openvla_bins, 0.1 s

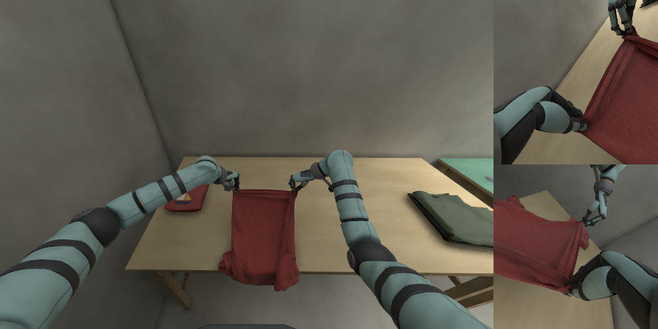R 202 105 682, -4 72 70, -96 -21 16, 0, tips 10 37 104, 18 40 105, 3 42 106. L -47 104 685, 15 79 59, -50 58 -65, 0, tips 14 -35 106, 19 -44 106, 4 -38 105. Base. Head 0 36. Camera 683, 0 -79 -62

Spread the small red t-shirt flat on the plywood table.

128 128 127 128 128 128 0 128 128 128 128 128 128 128 128 128 128 128 128 129 128 128 0 128 128 128 128 128 128 128 128 128 141 127 128 128 128
